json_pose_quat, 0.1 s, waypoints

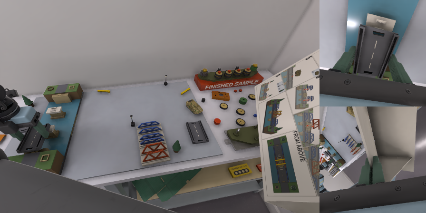R 479 -365 1256, 5 51 -86, -7 -86 -51, 3. L 302 529 953, 0 -2 -100, 43 -90 2, 67. Base. Head 15 46. Camera 138 21 1403, 67 18 -72, 26 -97 0
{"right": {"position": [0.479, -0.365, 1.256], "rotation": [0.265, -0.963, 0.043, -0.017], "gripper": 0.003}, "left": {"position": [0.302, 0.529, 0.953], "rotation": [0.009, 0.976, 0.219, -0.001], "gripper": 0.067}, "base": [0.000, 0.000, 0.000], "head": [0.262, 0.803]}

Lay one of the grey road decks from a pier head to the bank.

{"right": {"position": [0.480, -0.364, 1.257], "rotation": [0.266, -0.963, 0.043, -0.017]}, "left": {"position": [0.307, 0.528, 0.945], "gripper": 0.062}, "head": [0.269, 0.803]}
